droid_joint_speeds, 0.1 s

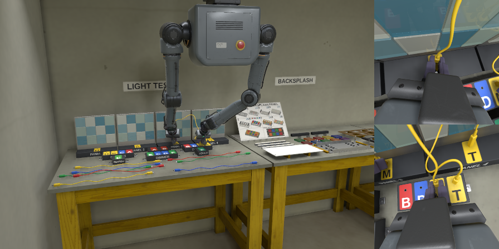R joints 6 -1 -50 56 33 -25 28, 470 -28 59, 71 1 -71, 0 -100 -1, 12. L joints 11 -2 -5 48 -10 -13 -9, 569 136 57, 69 -24 -68, -33 -94 0, 12. Torso joints 754. Base. Camera -1344 529 595, 95 -24 -21, -25 -97 -2

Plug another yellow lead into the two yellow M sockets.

[0.00, 0.01, 0.00, -0.03, -0.05, 0.02, 0.01, 1.00, 0.03, 0.00, -0.01, -0.09, -0.01, 0.05, -0.01, 1.00, -0.003, 0.000, 0.000, 0.00]
